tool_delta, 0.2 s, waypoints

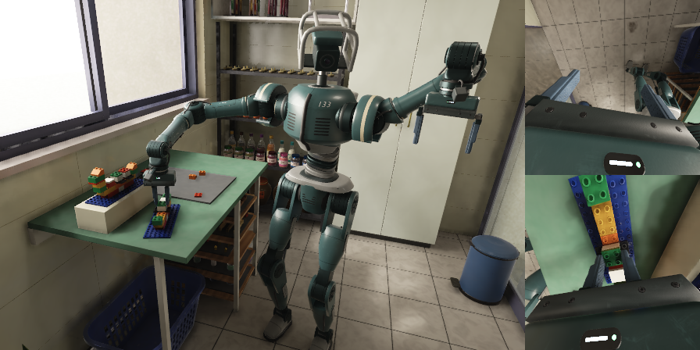R -363 594 1172, 0 100 0, -100 0 -9, 30. L 462 229 827, 0 100 0, -83 0 56, 110. Base. Camera 679, 1 37 93, 100 -4 0

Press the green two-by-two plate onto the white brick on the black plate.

R499500509501499500490 L501501500500500500500 B500500500
